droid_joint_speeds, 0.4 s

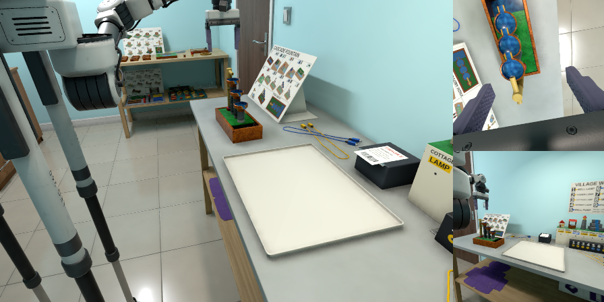R joints -81 111 75 88 70 105 82, 668 285 1125, 0 1 -100, -100 7 0, 90. Torso joints 626. Base. Camera 315 -689 1262, 29 83 -48, 93 -35 -4

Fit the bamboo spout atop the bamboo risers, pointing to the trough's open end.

[-0.06, -0.02, -0.03, 0.17, -0.03, -0.04, -0.11, 0.18, 0.000, 0.000, 0.000, 0.000]
